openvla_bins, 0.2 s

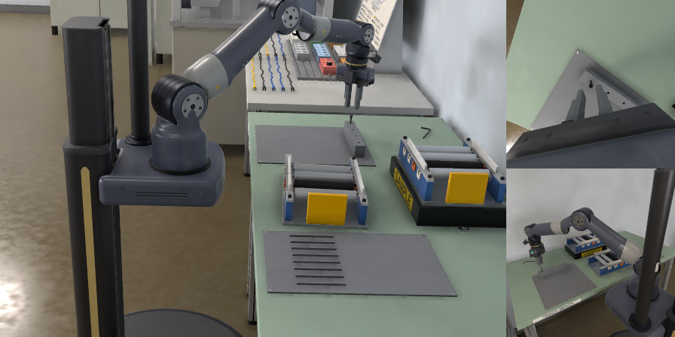R 310 -201 2130, -4 92 40, 80 27 -53, 22. Base. Camera 756, 4 -92 -40

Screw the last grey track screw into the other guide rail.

128 132 131 128 128 128 52 128 128 128
